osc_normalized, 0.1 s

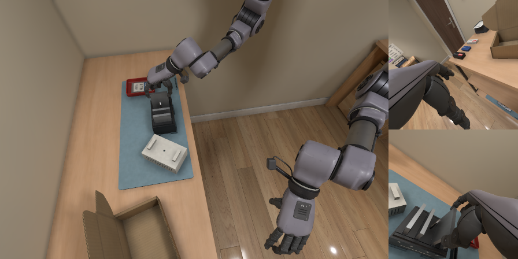R 460 -410 158, 6 -8 -99, 67 -73 10, 43, tips 15 8 124, 24 86 126, 5 45 63, -12 42 56, -28 39 51. L 599 164 162, 10 -4 -99, -90 -43 -7, 96, tips 15 12 123, 26 -105 124, 5 -106 125, -16 -106 122, -40 -102 103. Base. Camera 782 39 749, -41 -33 -85, -63 77 0

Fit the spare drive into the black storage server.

[0.002, -0.004, -0.016, 0.000, 0.000, 0.000, 0.43, 0.000, 0.000, 0.000, 0.000, 0.000, 0.000, 0.000, 0.000, 0.000, 0.000, 0.000, 0.000, 0.000, 0.000, 0.000, 0.000, 0.000, 0.000, 0.000, 0.000, 0.000, -1.00, 0.000, 0.000, 0.000, 0.000, 0.000, 0.000, 0.000, 0.000, 0.000, 0.000, 0.000, 0.000, 0.000, 0.000, 0.000, 0.000, 0.000, 0.000]
